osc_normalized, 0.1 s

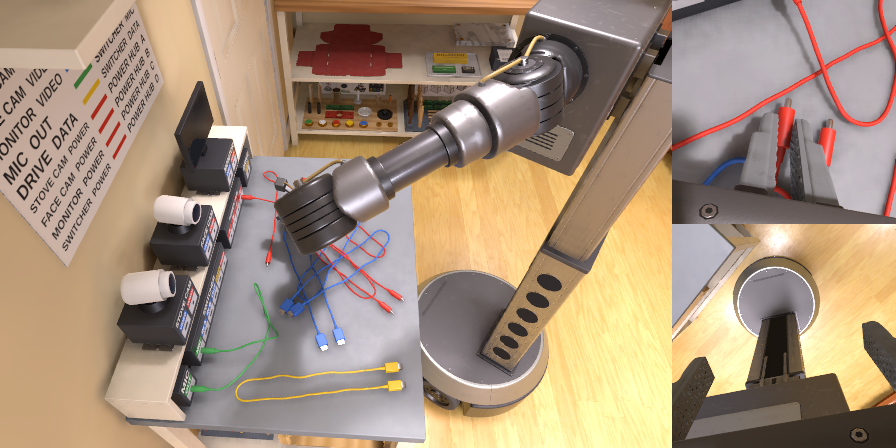R 294 -119 512, 0 0 -100, 0 -100 0, 110. L 509 403 29, 65 -6 -76, -9 -100 0, 11. Base. Camera -53 916 924, 39 -50 -78, -80 -60 -1

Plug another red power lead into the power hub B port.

[0.000, 0.000, 0.000, 0.000, 0.000, 0.000, -1.00, 0.025, 0.031, 0.060, 0.007, -0.012, 0.120, 1.00, 0.000, 0.000, 0.000]
